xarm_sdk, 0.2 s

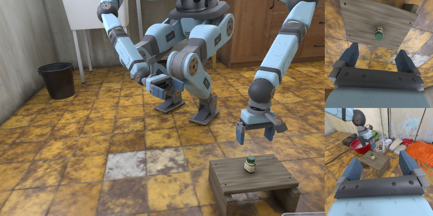R 470 303 416, 14 98 -10, 99 -14 0, 94. L 413 617 285, 0 0 -100, 74 -67 0, 94. Camera 1110 808 737, -68 -59 -44, -64 77 -5
right.set_servo_cartesian([470.2, 303.4, 415.8, 178.1, -84.3, 83.6])
right.set_gripper_position(850)
left.set_servo_cartesian([413.5, 616.6, 284.7, -179.9, 0.0, 47.6])
left.set_gripper_position(850)

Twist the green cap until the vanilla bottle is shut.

finish()
